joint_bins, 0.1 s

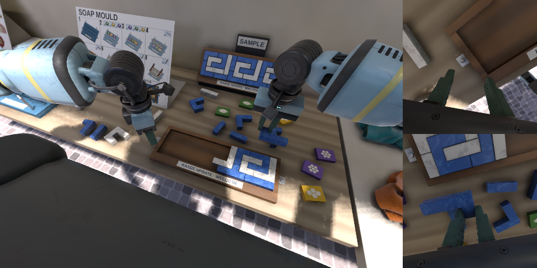R joints 115 16 -93 82 91 -87 67, 537 -44 943, 0 0 -100, 2 100 0, 18. L joints 117 64 -98 126 -93 84 14, 400 279 926, 1 -1 -100, -75 -66 0, 50. Torso joints 428. Base. Head 21 53. Camera 172 26 1329, 56 22 -80, 36 -93 0

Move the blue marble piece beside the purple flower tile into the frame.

127 120 129 133 127 127 140 22 127 140 130 124 128 129 133 115 128 128 128 128 128 128
